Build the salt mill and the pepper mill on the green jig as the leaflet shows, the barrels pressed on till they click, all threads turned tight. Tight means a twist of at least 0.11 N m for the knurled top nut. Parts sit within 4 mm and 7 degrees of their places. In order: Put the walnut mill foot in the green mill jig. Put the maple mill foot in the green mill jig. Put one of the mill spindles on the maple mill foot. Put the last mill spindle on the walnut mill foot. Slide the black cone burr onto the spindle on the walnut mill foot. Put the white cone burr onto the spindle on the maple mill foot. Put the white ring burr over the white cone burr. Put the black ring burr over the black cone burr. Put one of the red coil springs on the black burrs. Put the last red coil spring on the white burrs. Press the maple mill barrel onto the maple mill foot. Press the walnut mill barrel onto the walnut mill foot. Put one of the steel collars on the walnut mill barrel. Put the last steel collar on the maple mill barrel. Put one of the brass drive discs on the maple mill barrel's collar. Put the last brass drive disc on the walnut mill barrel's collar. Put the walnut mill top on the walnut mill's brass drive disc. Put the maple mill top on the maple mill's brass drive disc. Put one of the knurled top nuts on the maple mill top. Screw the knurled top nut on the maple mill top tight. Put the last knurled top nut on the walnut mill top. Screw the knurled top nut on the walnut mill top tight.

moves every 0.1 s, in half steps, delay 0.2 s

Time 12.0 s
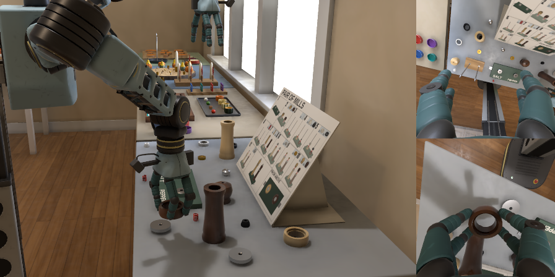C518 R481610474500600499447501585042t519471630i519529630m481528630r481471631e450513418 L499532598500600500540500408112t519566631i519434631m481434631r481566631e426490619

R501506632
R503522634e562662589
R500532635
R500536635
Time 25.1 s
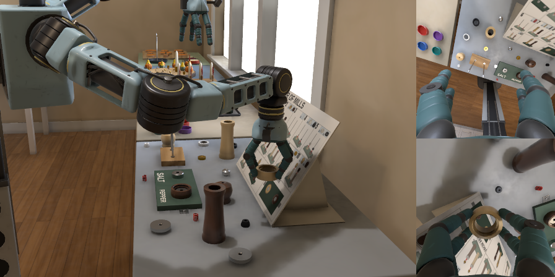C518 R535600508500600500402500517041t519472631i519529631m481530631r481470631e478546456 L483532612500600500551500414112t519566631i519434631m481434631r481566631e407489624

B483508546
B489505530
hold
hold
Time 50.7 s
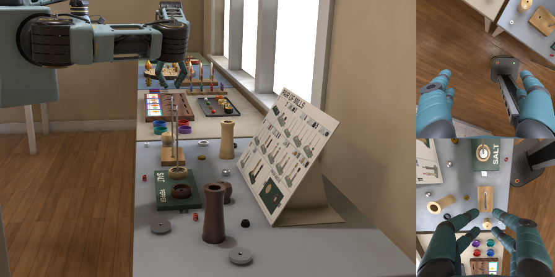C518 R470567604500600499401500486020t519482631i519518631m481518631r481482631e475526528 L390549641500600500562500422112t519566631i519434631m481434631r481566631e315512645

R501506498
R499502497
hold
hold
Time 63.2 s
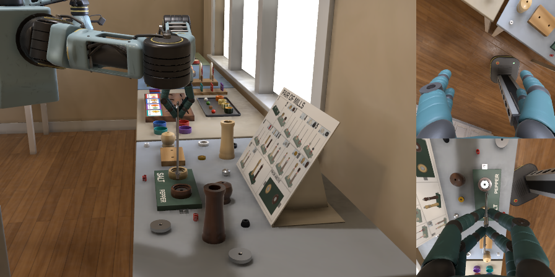C518 R480574540500600501401500485000t518493631i519510631m481506631r481495631e480530464 L390549640500600500562500422112t519566631i519434631m481434631r481566631e315512645

R503504486
R505504487
R505504487
R505504487
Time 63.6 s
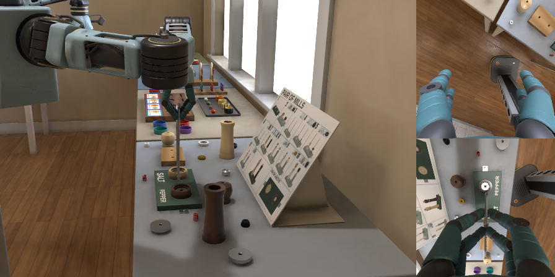C518 R481575538500600501401500485000t518493631i519510631m481506631r481495631e479529462 L390549640500600500562500422112t519566631i519434631m481434631r481566631e315512645

R503504486
R503504486
R503504486
R505504487
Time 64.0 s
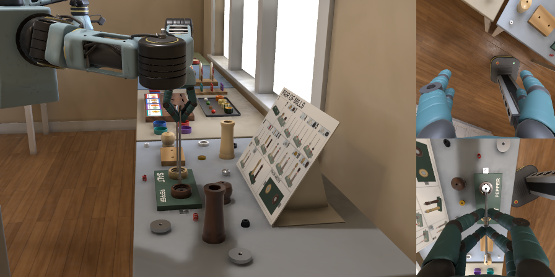C518 R482576536500600501401500485000t518493631i519510631m481506631r481495631e479529460 L390549640500600500562500422112t519566631i519434631m481434631r481566631e315512645

R505504487
R505504487
R502506488
R501508492
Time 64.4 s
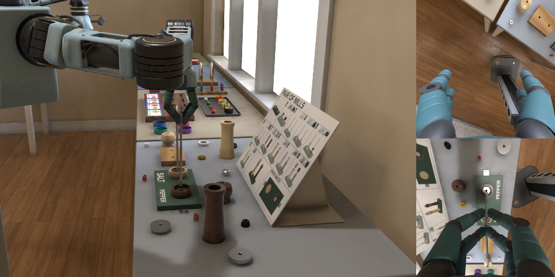C518 R483577535500600501401500485000t518493631i519510631m481506631r481495631e477529458 L390549640500600500562500422112t519566631i519434631m481434631r481566631e315512645

R499508496
R499508497
R498506499
R498506499
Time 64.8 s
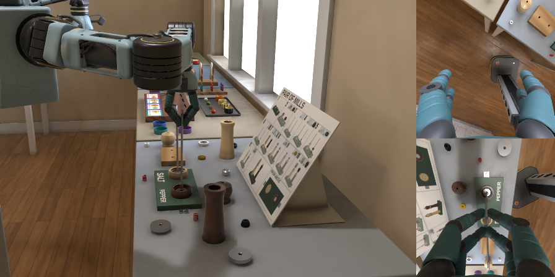C518 R483578533500600501401500485000t518493631i519510631m481506631r481495631e477529457 L390549640500600500562500422112t519566631i519434631m481434631r481566631e315512645

R498506499
hold
R499504497
R499506497
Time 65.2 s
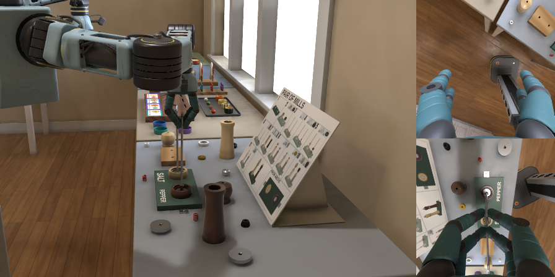C518 R483579533500600501401500485000t518493631i519510631m481506631r481495631e477529457 L390549640500600500562500422112t519566631i519434631m481434631r481566631e315512645

R499508497
R499510497
R498512499
R498514499
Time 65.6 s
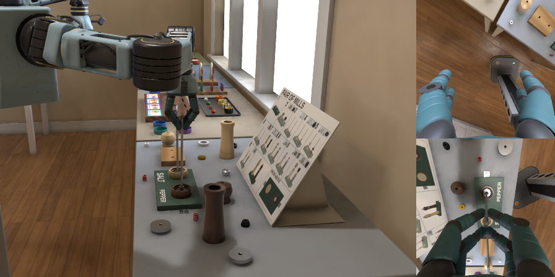C518 R483580533500600501401500485000t518493631i519510631m481506631r481495631e477530457 L390549640500600500562500422112t519566631i519434631m481434631r481566631e315512645

R498512499
hold
hold
R498498499
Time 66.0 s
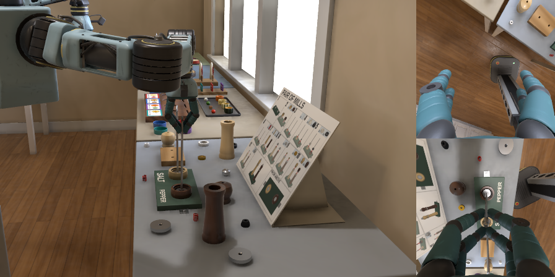C518 R483583533500600501401500485000t518493631i519510631m481506631r481495631e477530457 L390549640500600500562500422112t519566631i519434631m481434631r481566631e315512645

hold
hold
hold
hold
R499500497t500511494i500484492
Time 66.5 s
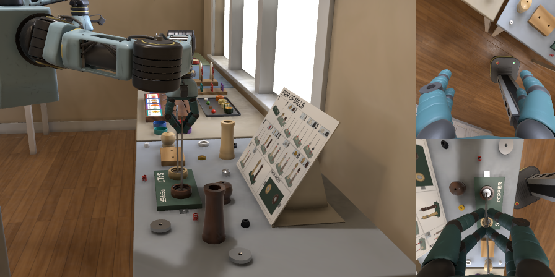C518 R483582533500600501401500485000t518493631i519510631m481506631r481495631e477530457 L390549640500600500562500422112t519566631i519434631m481434631r481566631e315512645

Rt500507497i500490496m500490496r500509496
Rt500501499i500498499m500498499r500502499
Rt500498500i500501500m500502500r500498500
Rt500496500i500503500m500504500r500496500
Rt500492500i500507500m500508500r500492500
Rt500489500i500511500m500510500r500490500
Rt500492500i500506500
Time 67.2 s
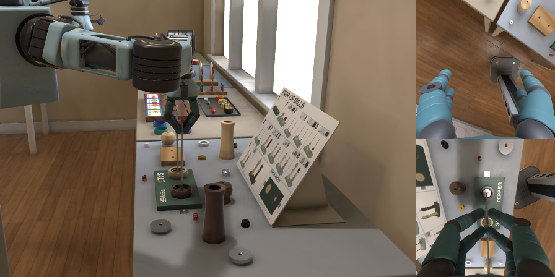C518 R483583533500600501401500485005t519491631i519512631m481508631r481492631e477530457 L390549640500600500562500422112t519566631i519434631m481434631r481566631e315512645

Rt500497500i500501500
hold
hold
R498496499
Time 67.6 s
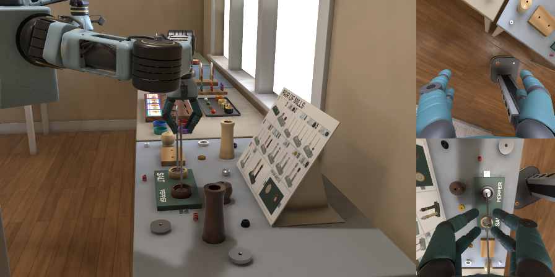C518 R483583533500600501401500485021t519482631i519519631m481517631r481483631e477530457 L390549640500600500562500422112t519566631i519434631m481434631r481566631e315512645

R498488499
R498476499
R499460497
R497448497
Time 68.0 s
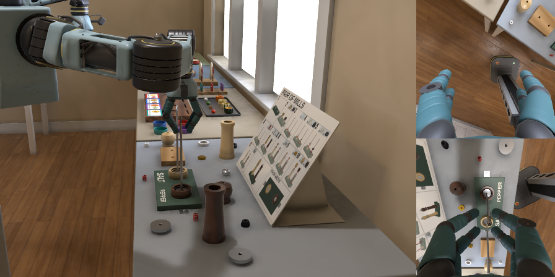C518 R483582533500600501401500485020t519482631i519518631m481518631r481482631e477530457 L390549640500600500562500422112t519566631i519434631m481434631r481566631e315512645

R499440497
R498442499
R498452499
R498466499
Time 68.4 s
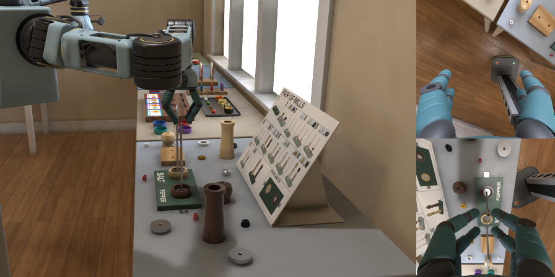C518 R483575533500600501401500485020t519482631i519518631m481518631r481482631e477528457 L390549640500600500562500422112t519566631i519434631m481434631r481566631e315512645

hold
hold
hold
hold
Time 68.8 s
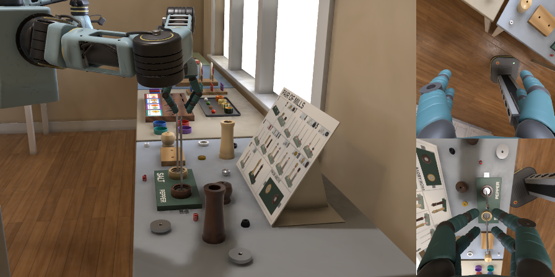C518 R483568533500600501401500485020t519482631i519518631m481518631r481482631e477527458 L390549640500600500562500422112t519566631i519434631m481434631r481566631e315512645

R504498493t500497500i500503500m500503500r500496500
R514498484504498499500t500495500i500505500m500505500r500495500
R533500465512496502500r500495500
R550502445520494503500
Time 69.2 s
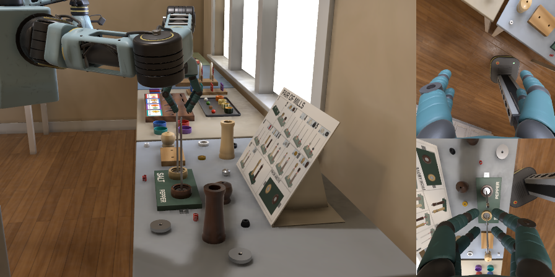C518 R484568533500600501401500485021t519481631i519518631m481518631r481482631e477527458 L390549640500600500562500422112t519566631i519434631m481434631r481566631e315512645

R566514430526492505500
R576526420530490504500
R576548420532490505500
R575564424532490505500
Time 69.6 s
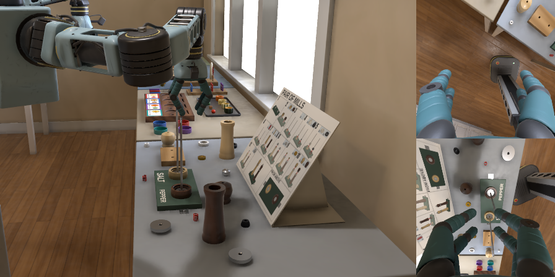C518 R491569527498600510402500482029t519477631i519523631m481523631r481477631e471525448 L390549640500600500562500422112t519566631i519434631m481434631r481566631e315512645

R571578427532490505500
R569584429532490505500
R569588429532490507500
R567590428532490507500
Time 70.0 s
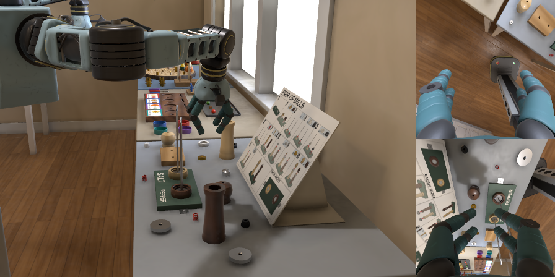C518 R503578515492596527403499476029t519477631i519523631m481523631r481477631e462522439 L390549640500600500562500422112t519566631i519434631m481434631r481566631e315512645

R566592430532490507500
R566592432532490507500
R559594440531490509500
R549596451529490508500
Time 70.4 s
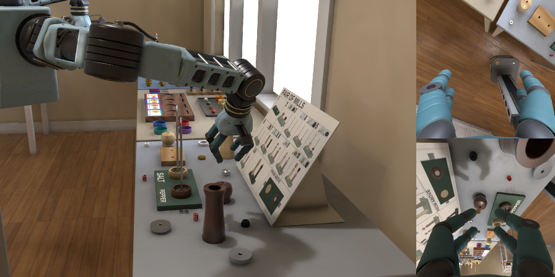C518 R514592504485589544405499470029t519477631i519523631m481523631r481477631e461523438 L390549640500600500562500422112t519566631i519434631m481434631r481566631e315512645

R533592467523492506500
R519584481516494503500
R507562492509496503500
R500540500
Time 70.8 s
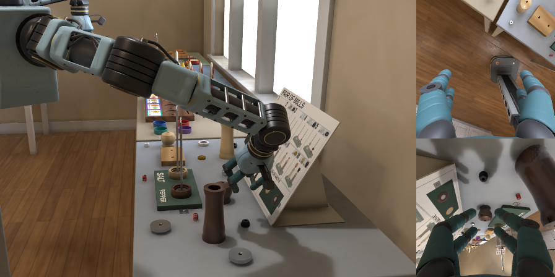C518 R523607495478579557407500464029t519477631i519523631m481523631r481477631e468531446 L390549640500600500562500422112t519566631i519434631m481434631r481566631e315512645

R497520501
hold
hold
hold
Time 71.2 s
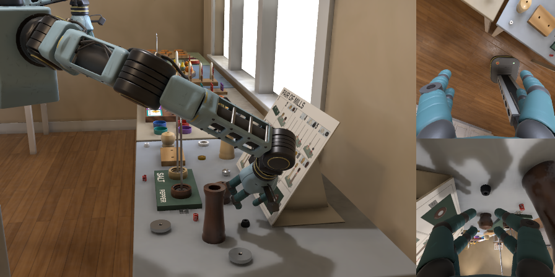C518 R524616495476577560407500462029t519477631i519523631m481523631r481477631e472536450 L390549640500600500562500422112t519566631i519434631m481434631r481566631e315512645

hold
hold
hold
R497498503
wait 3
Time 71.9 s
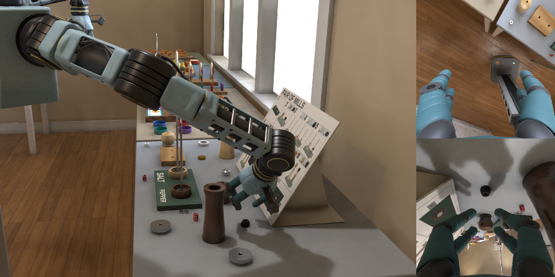C518 R524616495476577559407500463029t519477631i519523631m481523631r481477631e472536451 L390549640500600500562500422112t519566631i519434631m481434631r481566631e315512645

hold
R496504499
R496512499
R498524499
R497534501
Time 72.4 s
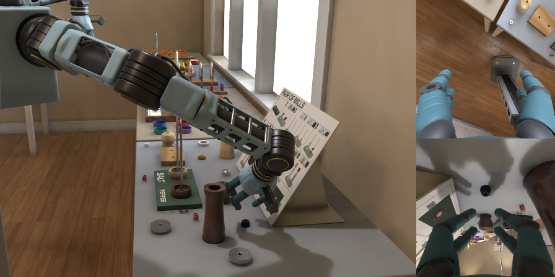C518 R524617495476577559407500463029t519477631i519523631m481523631r481477631e472536451 L390549640500600500562500422112t519566631i519434631m481434631r481566631e315512645

R497542501
R497544501e509522524
R497538501e511518525
R497528501
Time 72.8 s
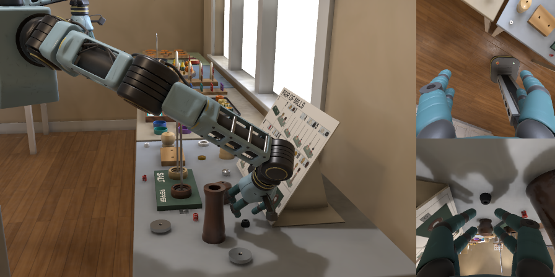C518 R524622495476577560407500462029t519477631i519523631m481523631r481477631e473539453 L390549640500600500562500422112t519566631i519434631m481434631r481566631e315512645

R498516499
hold
hold
hold
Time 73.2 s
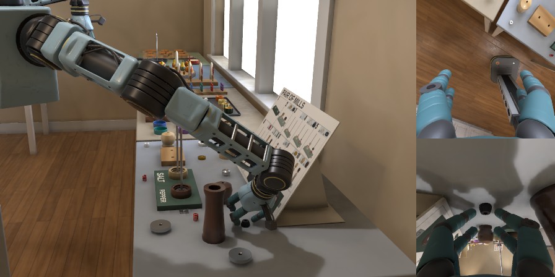C518 R524627495476577560407500462029t519477631i519523631m481523631r481477631e474542456 L390549640500600500562500422112t519566631i519434631m481434631r481566631e315512645

hold
Rt500512500i500488500m500488500r500512500
hold
Rt500504499i500496499m500496499r500504499
Rt500503498i500493497m500494498r500506498
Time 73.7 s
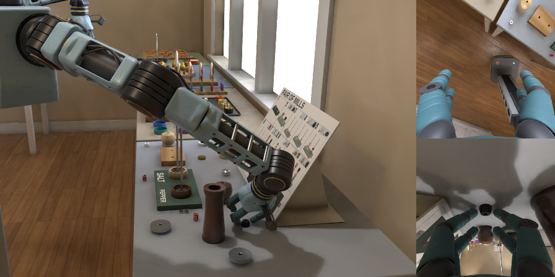C518 R524627495476577559407500463019t519483632i519518632m481518631r481482631e474542456 L390549640500600500562500422112t519566631i519434631m481434631r481566631e315512645

Rt500506497i500489495m500492496r500508496
hold
Rt500506498i500491497
Rt500506498
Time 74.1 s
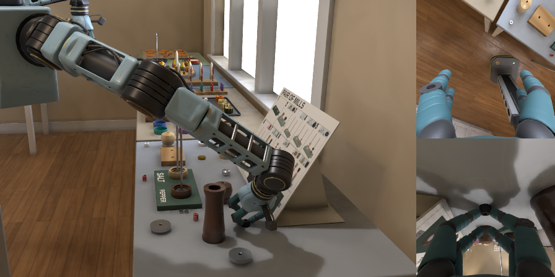C518 R524627495476577559407500463012t519485630i519514630m481509629r481490629e474542456 L390549640500600500562500422112t519566631i519434631m481434631r481566631e315512645

R497496501
R497494501
R497482503
R496468507
